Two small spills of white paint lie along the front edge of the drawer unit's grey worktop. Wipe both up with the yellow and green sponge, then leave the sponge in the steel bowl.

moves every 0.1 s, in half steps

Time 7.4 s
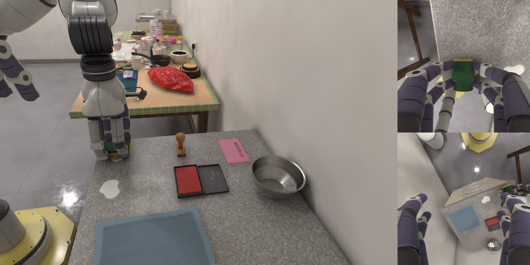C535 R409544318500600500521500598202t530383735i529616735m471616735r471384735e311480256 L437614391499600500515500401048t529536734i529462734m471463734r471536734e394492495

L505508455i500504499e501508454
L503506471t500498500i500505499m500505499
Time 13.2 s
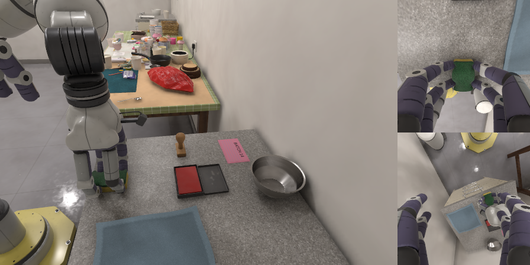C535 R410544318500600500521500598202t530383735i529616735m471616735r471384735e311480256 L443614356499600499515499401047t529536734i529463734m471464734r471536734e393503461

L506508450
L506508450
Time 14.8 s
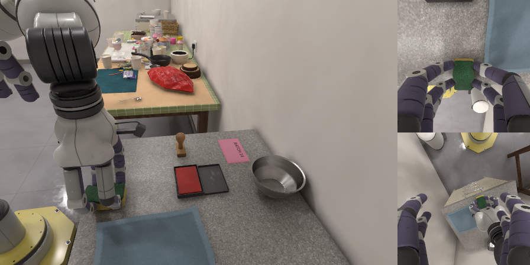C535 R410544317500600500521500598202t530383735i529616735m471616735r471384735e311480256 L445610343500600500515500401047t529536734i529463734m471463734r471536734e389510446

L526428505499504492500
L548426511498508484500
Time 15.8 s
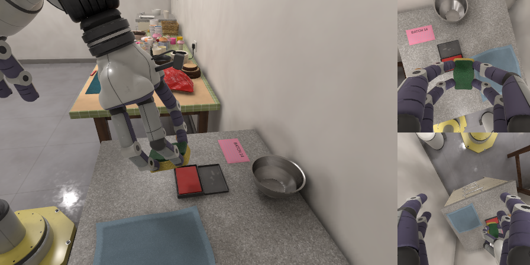C535 R409544317500600500521500598202t530383735i529616735m471616735r471384735e311480256 L487582351539592491489495401046t529536734i529464734m471464734r471536734e388496455

L605488520495514472500
L605494520495514472500e514506529
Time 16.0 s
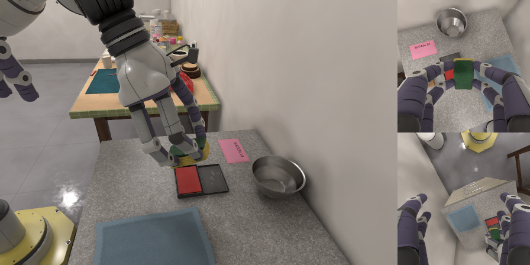C535 R410544317500600500521500598202t530383735i529616735m471616735r471384735e310480256 L498580353546588487483495402046t529536734i529464734m471464734r471536734e389497458

L606500517495514472500e521522530
L606498517494514470500e528532538
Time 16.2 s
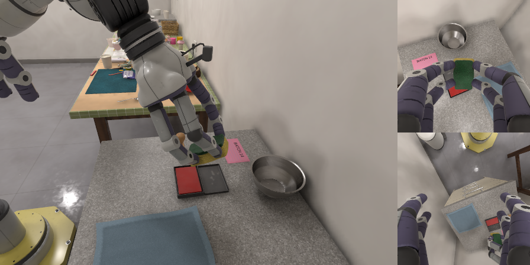C535 R409544317500600500521500598202t530383735i529616735m471616735r471384735e311480256 L509580354553583484478495403046t529536734i529464734m471464734r471536734e391500460

L605500520495514472500e527536534
L608500521494516470500e525532531
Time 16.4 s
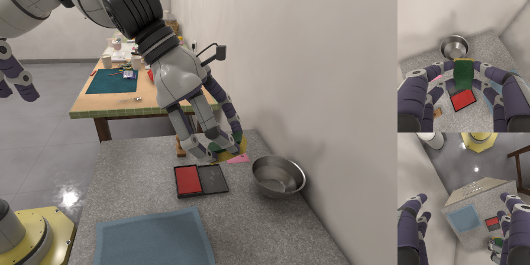C535 R410544317500600500521500598202t530383735i529616735m471616735r471384735e310480256 L520579356559578480473496404046t529536734i529464734m471464734r471536734e394504463

L605500520493514473500e521532526
L596500517494512474500
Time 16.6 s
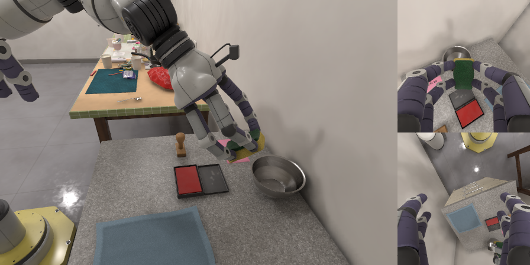C535 R410544317500600500521500598202t530383735i529616735m471616735r471384735e311480256 L531579358564573476468497405046t529536734i529464734m471464734r471536734e396508464

L586500515495512476500
L565500510496508480500
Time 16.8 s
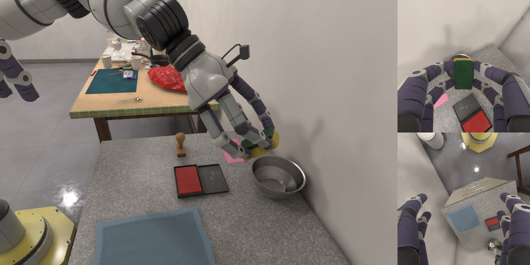C535 R410544317500600500521500598202t530383735i529616735m471616735r471384735e311480256 L539579360568568472463499407046t529536734i529464734m471464734r471536734e398512465

L544502508496506484500
L525500503
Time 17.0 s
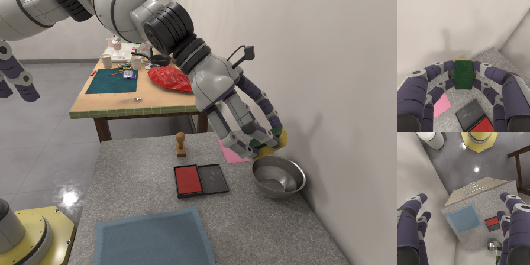C535 R410544317500600500521500598202t530383735i529616735m471616735r471384735e311480256 L543579360570565471462500408046t529536734i529464734m471464734r471536734e399515466

L514500503
L506502500498500496500
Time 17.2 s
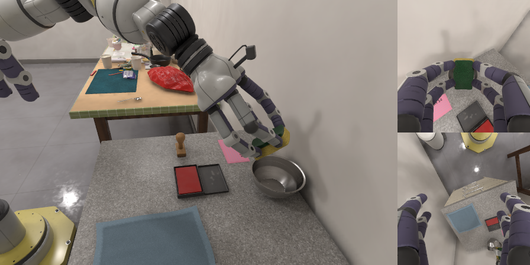C535 R410544317500600500521500598202t530383735i529616735m471616735r471384735e311480256 L544578361571564470462499408046t529536734i529464734m471464734r471536734e399516466

hold
hold
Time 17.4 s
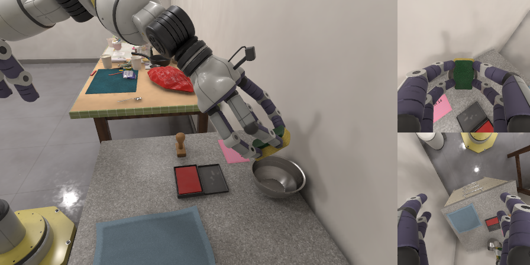C535 R410544317500600500521500598202t530383735i529616735m471616735r471384735e311480256 L544579360571563470461500408046t529536734i529464734m471464734r471536734e399515467

hold
hold
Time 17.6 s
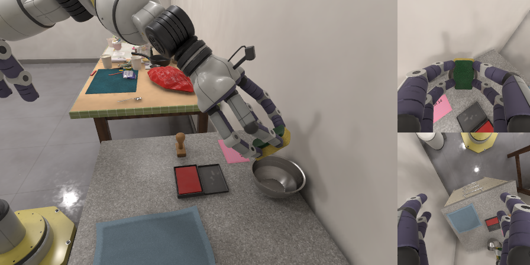C535 R410544317500600500521500598202t530383735i529616735m471616735r471384735e311480256 L544578360571563470462500408046t529536734i529464734m471464734r471536734e399515467

L505512496
L511526495
